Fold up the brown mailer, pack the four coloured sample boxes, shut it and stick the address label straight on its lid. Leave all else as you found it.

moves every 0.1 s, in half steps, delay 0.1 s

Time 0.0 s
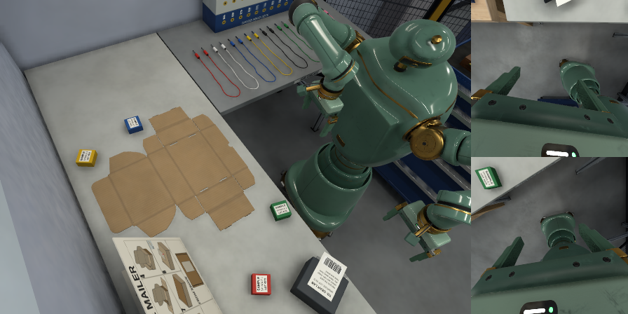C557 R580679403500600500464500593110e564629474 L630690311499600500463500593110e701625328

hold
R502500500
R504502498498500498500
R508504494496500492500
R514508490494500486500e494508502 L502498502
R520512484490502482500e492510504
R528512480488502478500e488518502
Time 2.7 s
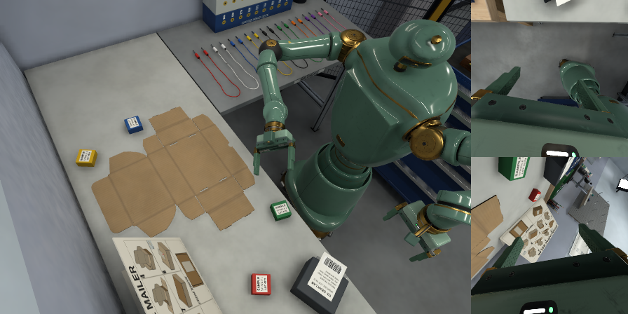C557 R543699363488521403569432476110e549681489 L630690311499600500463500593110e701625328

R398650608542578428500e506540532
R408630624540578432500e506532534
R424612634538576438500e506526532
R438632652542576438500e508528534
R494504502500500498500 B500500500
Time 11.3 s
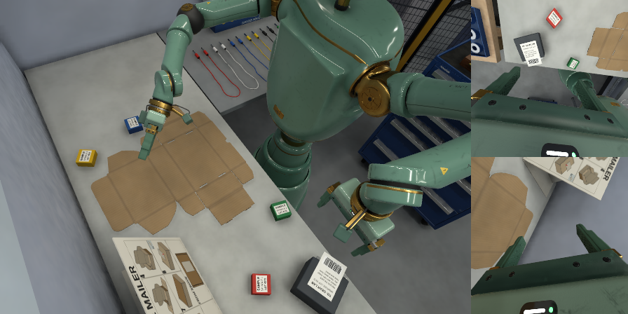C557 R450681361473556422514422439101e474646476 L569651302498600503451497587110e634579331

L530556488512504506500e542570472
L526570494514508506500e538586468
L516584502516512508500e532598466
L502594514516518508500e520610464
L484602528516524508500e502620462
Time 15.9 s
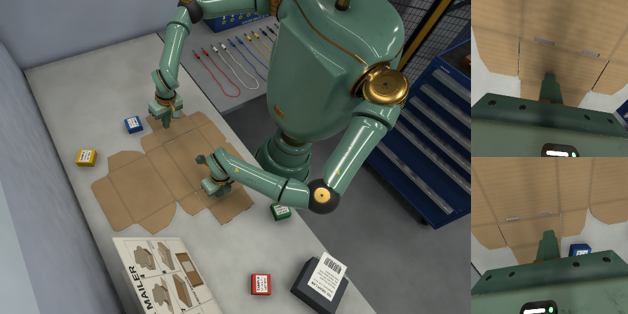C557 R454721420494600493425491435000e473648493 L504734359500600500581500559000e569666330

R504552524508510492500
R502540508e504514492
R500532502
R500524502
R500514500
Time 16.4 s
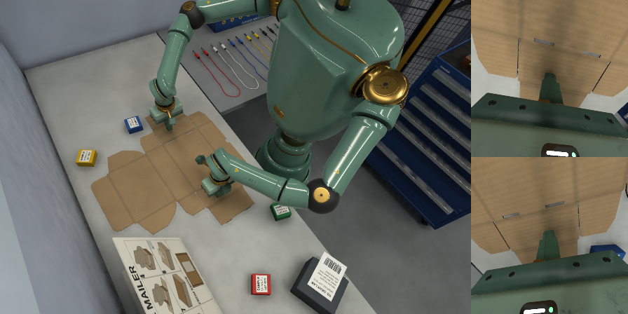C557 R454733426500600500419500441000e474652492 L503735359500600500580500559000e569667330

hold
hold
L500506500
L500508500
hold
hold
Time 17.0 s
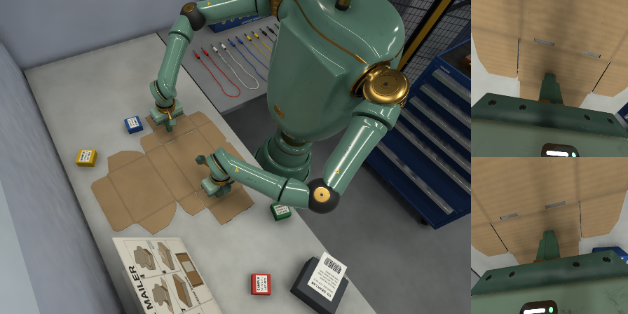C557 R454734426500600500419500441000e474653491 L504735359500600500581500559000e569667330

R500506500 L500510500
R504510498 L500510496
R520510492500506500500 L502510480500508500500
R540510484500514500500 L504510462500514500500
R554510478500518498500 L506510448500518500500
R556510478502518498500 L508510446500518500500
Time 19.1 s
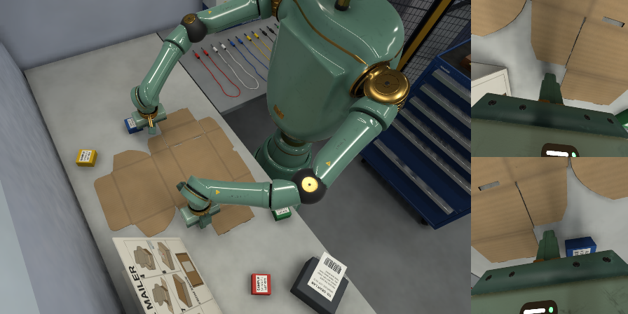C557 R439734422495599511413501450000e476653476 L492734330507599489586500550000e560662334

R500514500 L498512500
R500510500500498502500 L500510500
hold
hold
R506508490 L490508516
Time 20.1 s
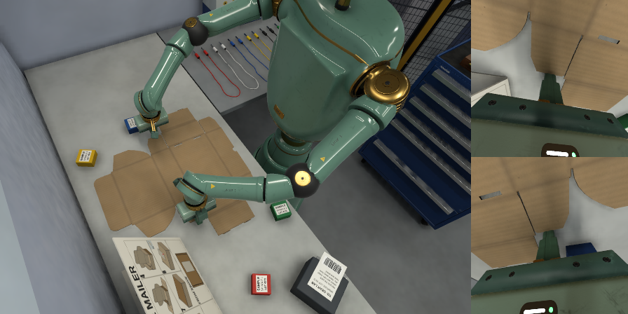C557 R440735420493599511414500450000e477655473 L489735334507599488586500550000e556663338

hold
R506502490 L494502510
hold
R508498488 L494498512
R508494488 L494494512
R508488488 L494488512
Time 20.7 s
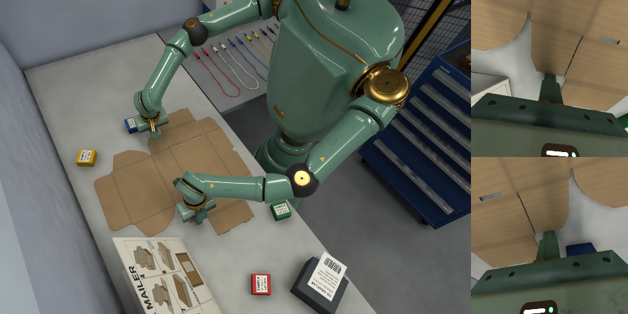C557 R440735420493599512413500450000e477655472 L489735334507599488586500550000e556662339

R510482488 L494482514
R510476488 L494476516
R510474486 L494474518
R512470482492500496500e490476506 L490470520508502504500
R514466478490500494500e492478510 L488466524512502506500
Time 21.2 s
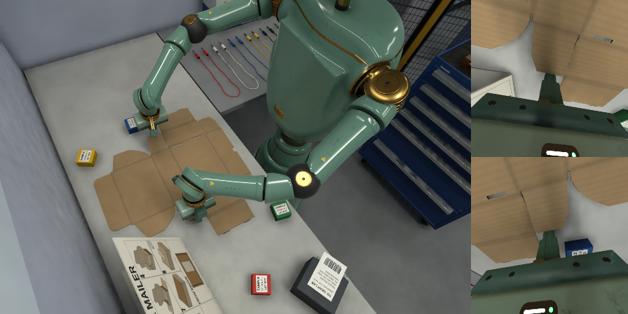C557 R440730419493599512413500450000e476652473 L489731335507599487586500550000e556661337

R516464474488500492500e494484510 L486464528514500508500
R518468472486500492500e494488510 L486466528514500508500
R516472474488500492500 L486470528512500506500
R518474472490500494500 L484474528510500506500
R522484466492500496500 L480486536
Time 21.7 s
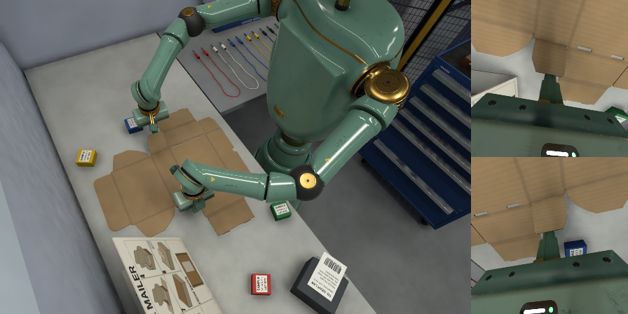C557 R444722414498600503413500450000e474648476 L485722340502600496587500550000e557658335

R526498458 L476498544504500502500
R528506450 L472506552
R530510446 L470510552
R532522448 L470520550
R530534454 L474532546
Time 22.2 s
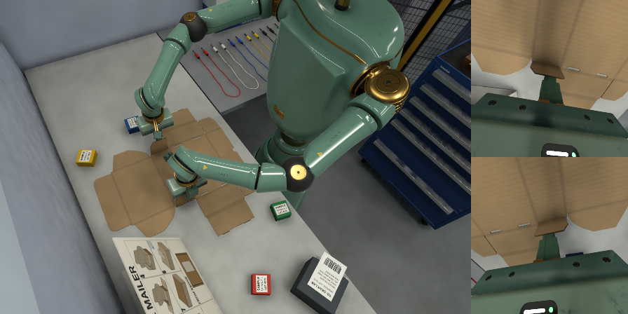C557 R450721402500600500413500450000e477648468 L479722352500600500587500550000e551658341

R522544464 L480544538
R516546474 L486548528
R510540486 L492540516
R506528492 L496528508
R502514498 L498514502
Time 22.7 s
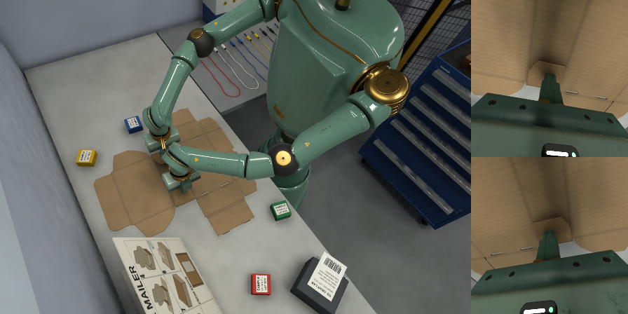C557 R456732394501600500413501450000e484655457 L474732361501600500587499550000e545661353

hold
hold
R498458504 L504460494
R494412512e462448538 L510414486
R484390532 L524390470
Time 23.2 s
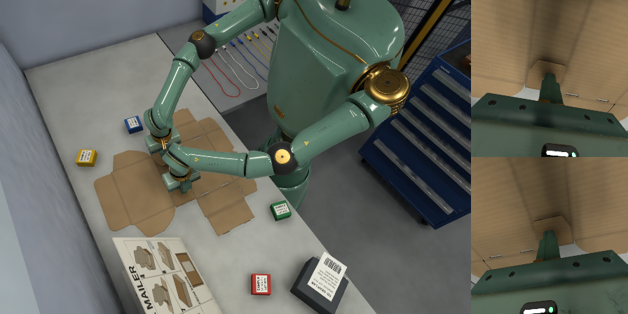C557 R456730394500600500413500450000e483654458 L474731360500600500587500550000e545661352

R486404556 L542404460e538460422
R492438584 L570438450
R502474606 L594474448
R510498618 L608498448
R512506620504500500500 L610506448498500496500
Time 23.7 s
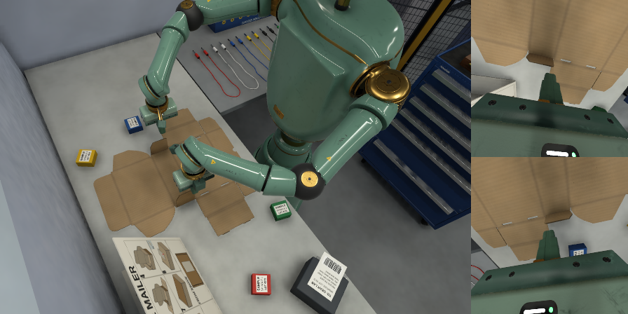C557 R453711410500600499413499450000e472643479 L487712350499600499587501550000e558655331

R508518620506500502500 L606518444496500494500
R500530618508500502500 L602530440494500494500
R494542616512500504500 L596542436490500492500
R490550606514500506500 L588550438488502492500
R492566582512500504500 L568566450490500492500
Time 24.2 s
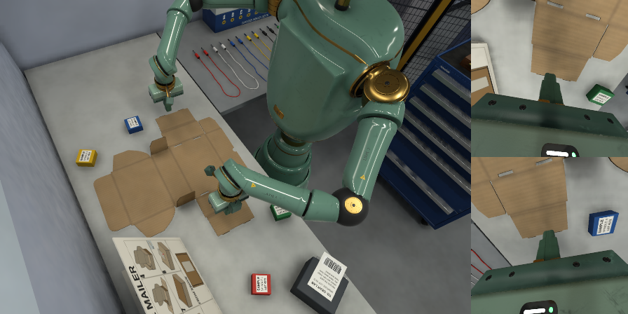C557 R453717440497600504413499450000e473643506 L513718335502600494587501550000e582656318

R494576556508500504500 L546578464494500494500
R496568528e506526500 L522568482496500496500
R500550508 L506550496
R504526492 L496526510
R510512484 L492510516
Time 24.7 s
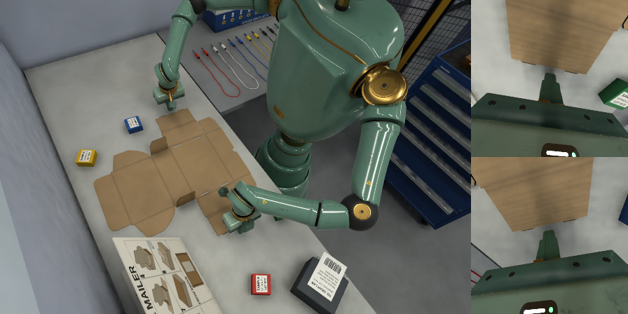C557 R452734452494599510413500450000e475650510 L523734327507599489587500550000e589662318

R512504482 L490504520
R512504482 L490502518
R508502486 L492502512
R508500488 L492500510
R508496488 L492496512
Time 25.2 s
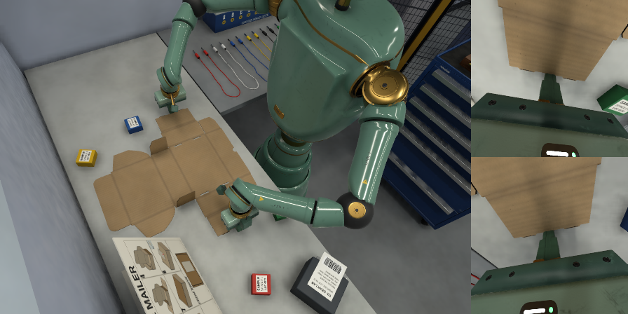C557 R453735450493599512413500450000e475651508 L522735329507599488587500550000e587663319

R508492486 L494492512
R508486486 L494486514
R510482486 L494482514
R510476486 L492476516
R510470484 L492472518
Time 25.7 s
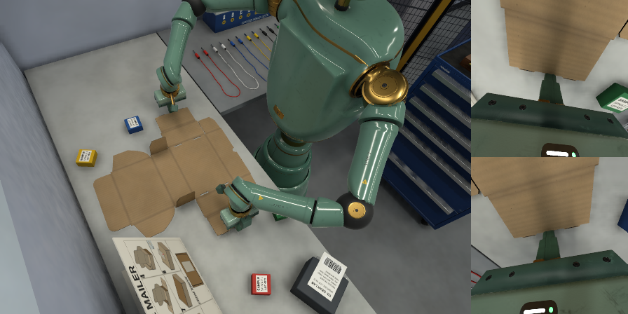C557 R453733450493599512413500450000e475650508 L522733329507599487587500550000e587662319

R512464478492500494500 L490464522510500506500
R516460474488500492500 L488460526514500508500
R518458468484500490500 L484458530516500508500
R522460464484500490500 L480460536516500508500
R524464460486500492500 L478464540512500508500
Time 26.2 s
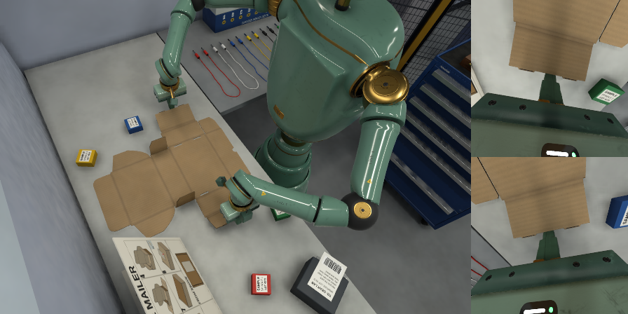C557 R455724447496600507413500450000e474646510 L520724333504600493587500550000e587658317

R526466456490500494500 L476468544510500506500
R528474450 L474476548
R528484450 L472484548
R518492468498500500500 L482490532
L494496514
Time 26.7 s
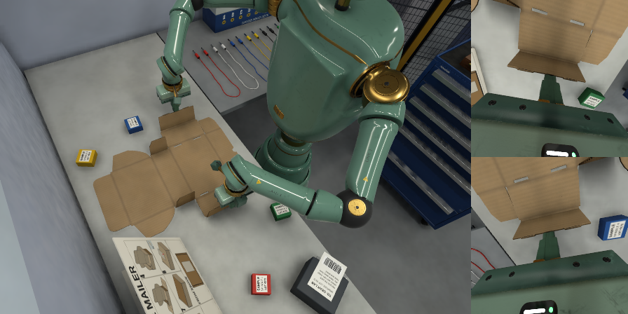C557 R461717436500600501413500450000e473644505 L514717344500600499587500550000e582657318

R502498498
hold
R498500506 L504500494
R476506538 L520506460
R460514572 L542512430
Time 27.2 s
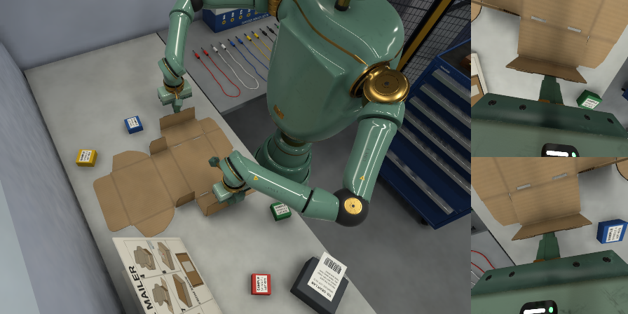C557 R462717435500600500413500450000e473644505 L513717345500600500587500550000e581657319

R474520588502500502500 L562520434498500498500
R508522582506500504500 L574522466494500498500
R550522570510500506500 L586522508490500494500
R582520554512500506500 L590520544488500492500
R596526530512500506500e506506512 L576526566488500492500
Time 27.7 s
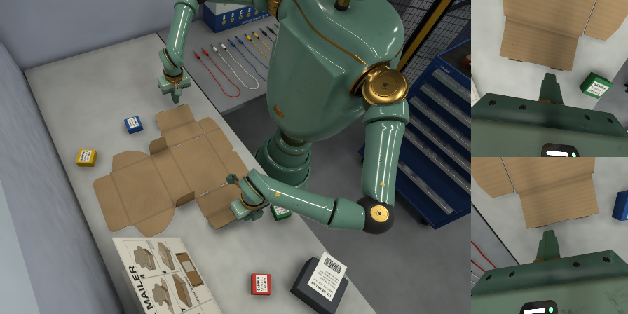C557 R461722453498600503413500450000e477644520 L529722334502600496587500550000e597656314

R592534506510500504500e496514482 L554534578490500494500
R574542472e490528452 L514542578494500496500
R554544448504500500500 L484546572
R536540450 L476540554
R524532466 L482532538
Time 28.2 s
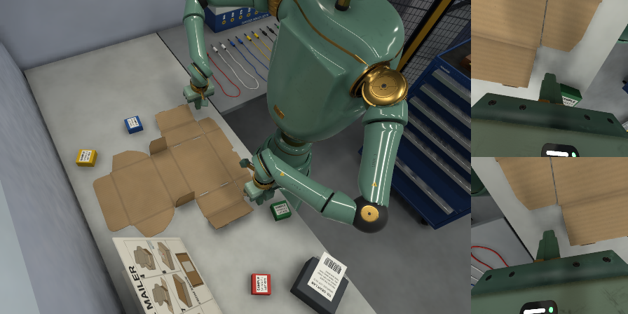C557 R481731452494599511413500450000e476649514 L538731353506599489587501550000e594663318

R518518476 L486518526
R514506478 L488508524
R512502480 L488504522
R508502482 L488502516
L492502514
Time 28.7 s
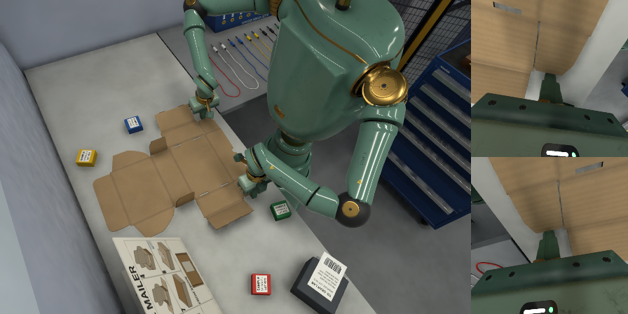C557 R486735446494599511413500450000e475653505 L535735360506599488587501550000e587667322

R506500488 L492500514
R506496488 L492496514
R506490486 L492492514
R508486486 L494486516
R510480486494498498500 L494482516
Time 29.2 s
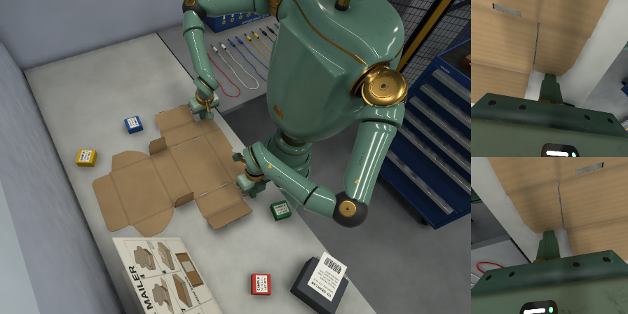C557 R485735445493599513413501451000e475653504 L534735360507599487587500550000e586667322

R512476486 L494476518
R512472484 L492472518
R514468480490500494500 L490468522510500504500
R514466476488500492500 L488466526514500506500
R516466474486500492500 L486466528516500508500
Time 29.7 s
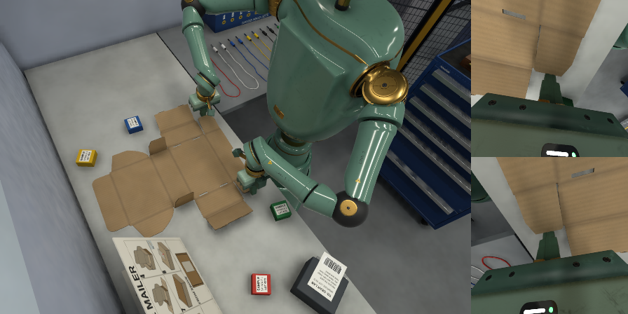C557 R486729444493599512413500450000e474650505 L533729361507599487587500550000e585664321

R516468472486500492500 L486468530514500508500
R516470474486500492500 L484470528512500508500
R516474474488500494500 L484474528512500506500
R520486466492500496500 L482486534508500504500
R524498458 L476498542
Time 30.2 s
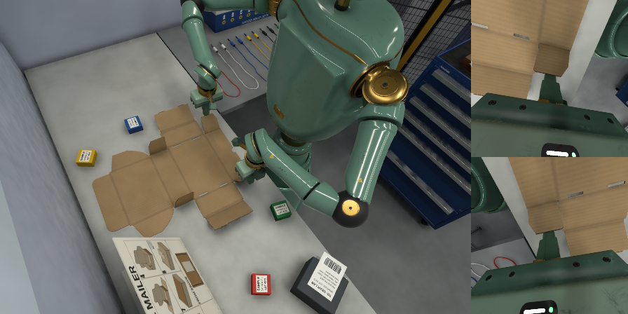C557 R490721438499600501413500450000e474647506 L530721368501600498587500550000e584662320

R528506450 L472506548
R532510446 L468510554e452522536
R530520448 L472522552
R528532454 L476534546
R522544466 L480544536
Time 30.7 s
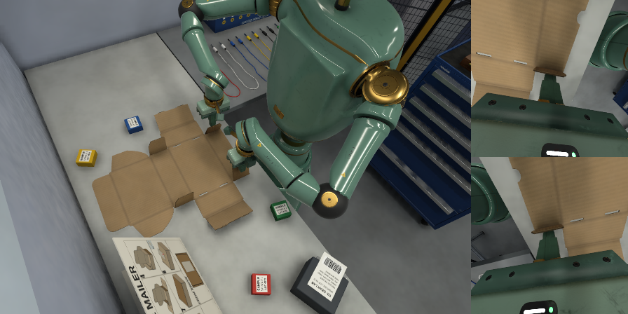C557 R497723425500600500413500450000e473650492 L522723380500600500587500550000e573666327

R516548474 L484546528
R510540484 L492538516
R504526492 L496528508
R502512498
hold
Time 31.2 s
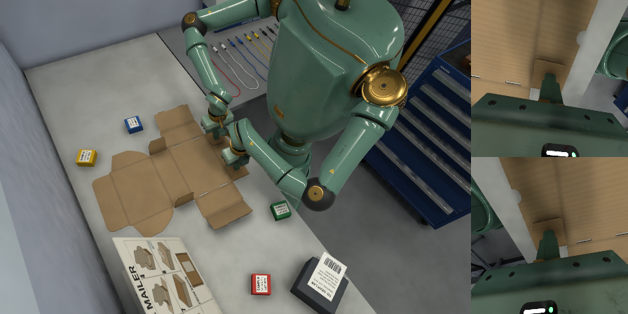C557 R501732419500600500413500450000e476657484 L519733386500600500587500550000e570673334

hold
R498462504 L504458494
R496420504500500498540 L510412486
R490406486496500496540 L524392474
R488424462490500494540 L544410472
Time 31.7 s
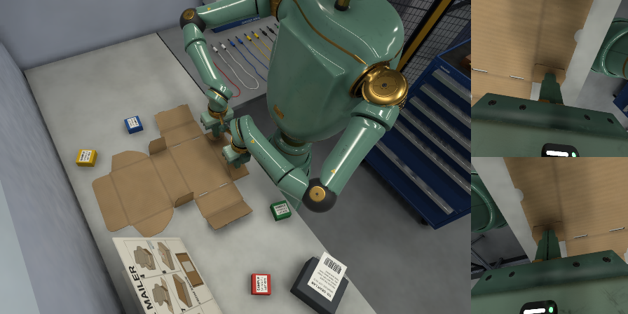C557 R500725419500600499413500450015e474653485 L520725385500600500587500550000e569668331

R484458430482500490540 L570456490e534476466
R480490406478500488535 L584510510
R478506396476500486500 L562564514
R478510394474500486500 L528588506
R478522400476500488500 L506566500
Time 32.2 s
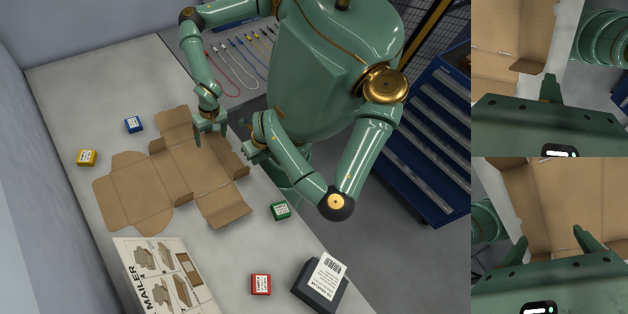C557 R496716401509598485413501450090e475652480 L535719384499600500587501550000e577665324

R478538410478500490500 L502526500500502500500
R482556436486502494500
R488568466
R492560482496500500500
R494546490
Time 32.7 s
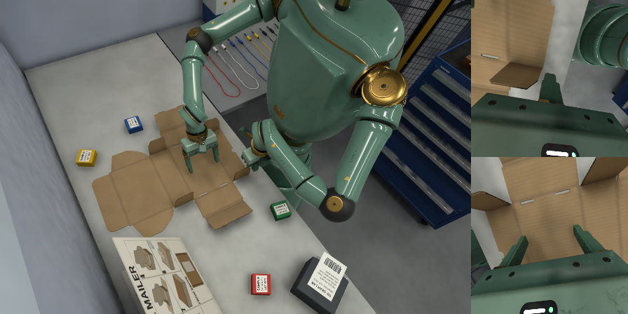C557 R492725382518594472413501451090e482662469 L536728384500600500587500549000e580670326

R496534496
R500526500 L498498500
R502516502 L492496496
L486492492
L480480488
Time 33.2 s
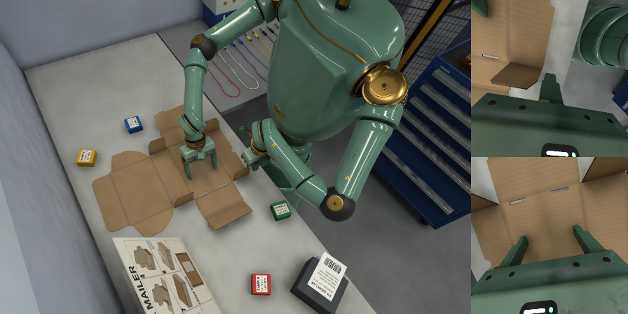C557 R490733379518594470413500450090e485666467 L535728384500600500587500549000e580669326

L476466486
L470460482
L462460478
L452466472
L444472468
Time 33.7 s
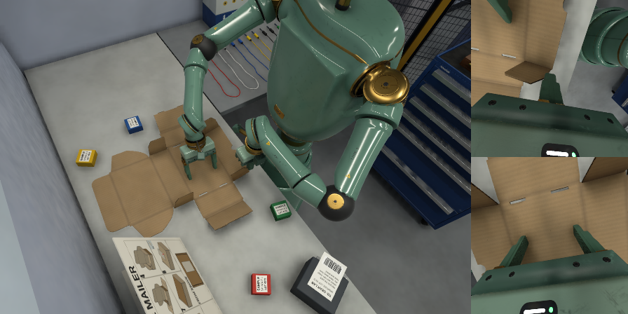C557 R490733379518594470413500450090e485666467 L529720380501600500587499549000e576664324

L436482464e480490506
L436494464
L442506466
L450514470
L462518478
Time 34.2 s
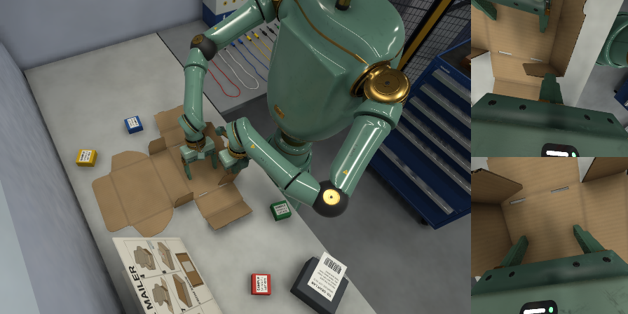C557 R490733379518594470413500450090e485666467 L515716372501600500587499549000e571661325

L476516484
L488514492
L494512496
L498510498
hold
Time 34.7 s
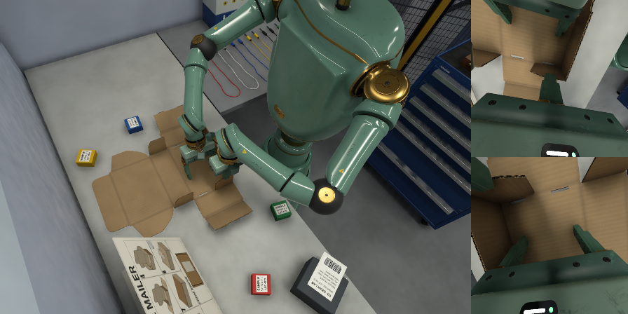C557 R490733379518594470413500450090e485666467 L509718369500600500587500549000e569662327

R502516502
hold
R502510502502500502460
R504476502502500502460
R506434502500500500460
R504404500
R510402502 L500510500
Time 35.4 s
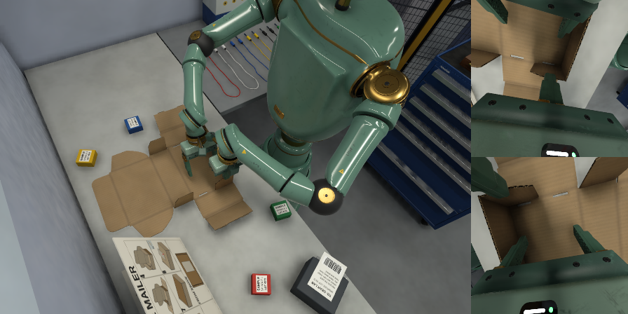C557 R491725380517594470413500450088e483663468 L509718369501600500587499549000e569662327

R534422514502500500463
R558448530
R574482542
R574510542
R552550530
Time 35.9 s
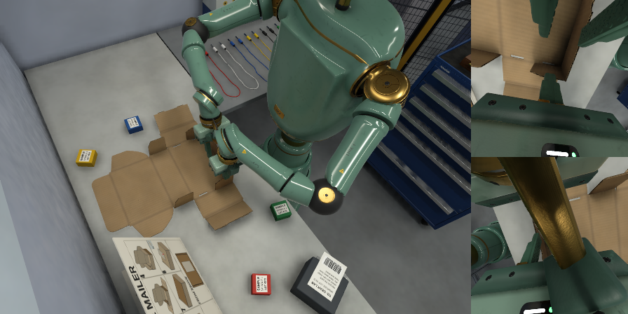C557 R504712386516594470413499451036e478655473 L509718369500600500587500549000e569662327

R522576514
R506560504
hold
hold
R498500500500500500464
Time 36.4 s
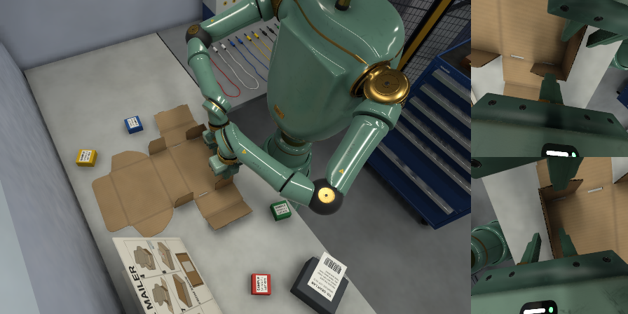C557 R509723389517594471413500450036e480662475 L509718369501600500587500549000e569662327

R498500500
hold
hold
R500500500
R500506500
R500510500
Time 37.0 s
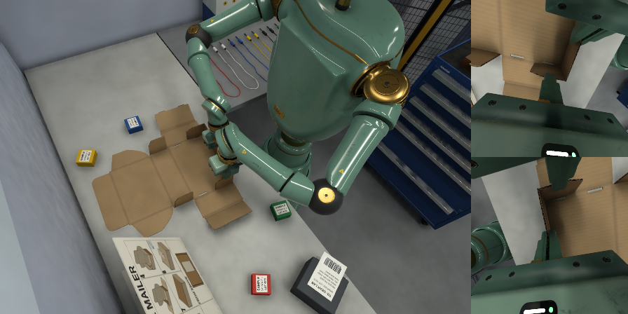C557 R508723389517594471413501451002e480662475 L509718369501600500587500549000e569662327

R500512500
hold
L500510498
hold
L498504496500498500540
L482476488500500500540
L462448478500502500540
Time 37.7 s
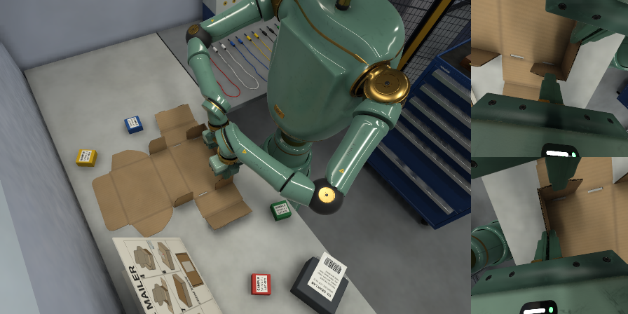C557 R509723389517594471413500451002e480662475 L509718368500600500587500549005e569662327

L430452462500502502536
L408482450
L396500442
L396504442
L404520446498500504500
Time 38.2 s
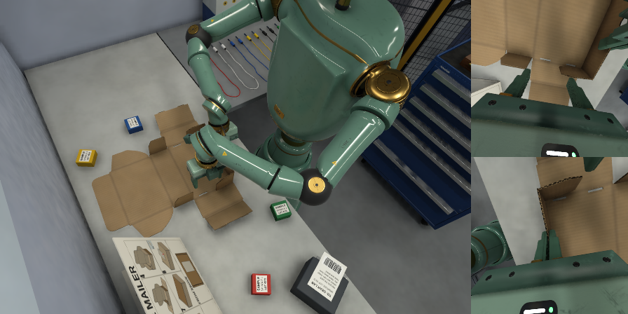C557 R509723389517594470413500451002e480662475 L494710360501600500587499548073e559656332

L418542454
L452574470
L482594488
L506568500
L516522508
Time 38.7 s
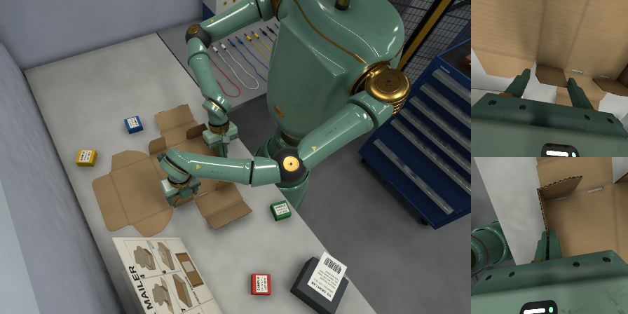C557 R509723389517594471413500451002e480662475 L475724350501600500588499548073e547659347

L520488510
L520472512
L526468516
L534468520
L540474522502500496500
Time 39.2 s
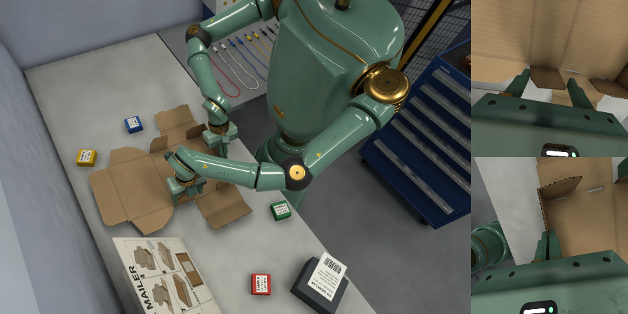C557 R509723389517594471413501450002e480662475 L479722352499600499588502548074e552660341

L544480524
L546488526
L548496526
L548502528
L546508526
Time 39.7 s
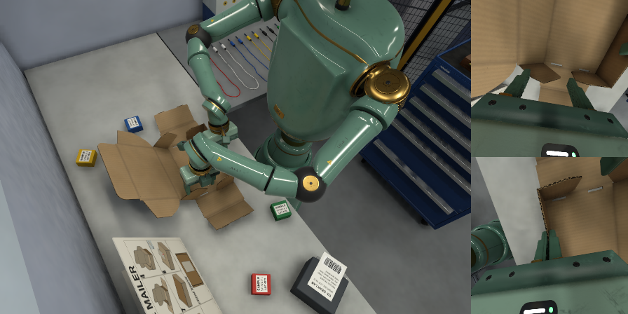C557 R509723389518594471414501450002e480662475 L489715357498600498587503548074e559660333

L542516524
L538520520
L532522518
L526524514
L516520508
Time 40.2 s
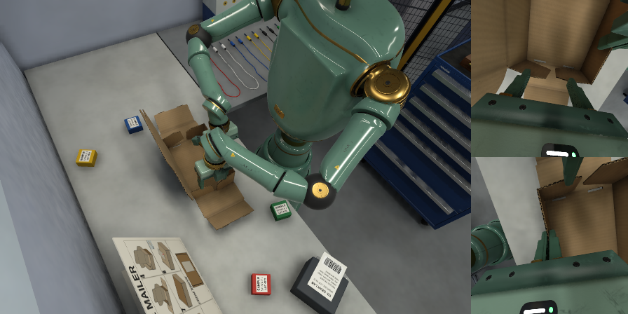C557 R509723389517594471413500450002e480662475 L499717363498600498587503549073e565661330

L506518502502500496488
hold
L500512496502500496500
hold
hold
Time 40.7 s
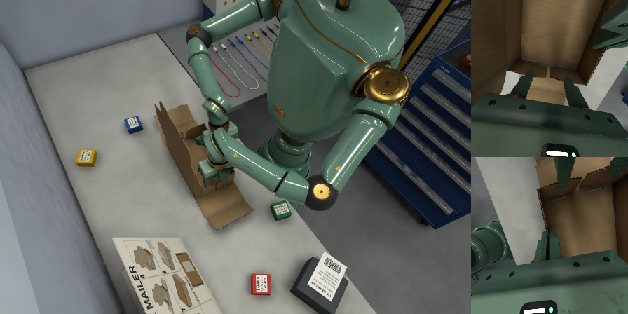C557 R509723389518594471413501450002e480662475 L501718364499600499588501548061e566662330

hold
R496512498500502500528
hold
hold
R498500498498500502500 L500512498
R500474500
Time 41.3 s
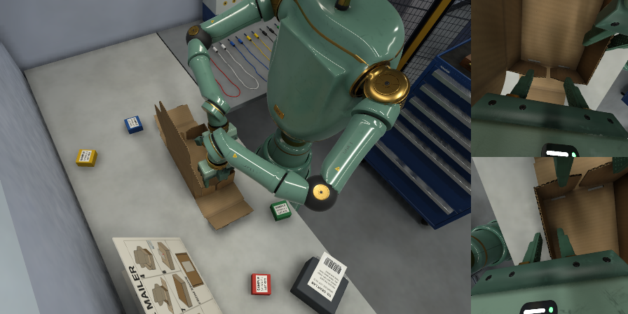C557 R508724389517594471413501451030e481663475 L501718364499600500588501548061e566662329

R500430500
R486412512500506496470
R464432536504518492500 L500512498
R442458558506528486500
R432480570506532484500
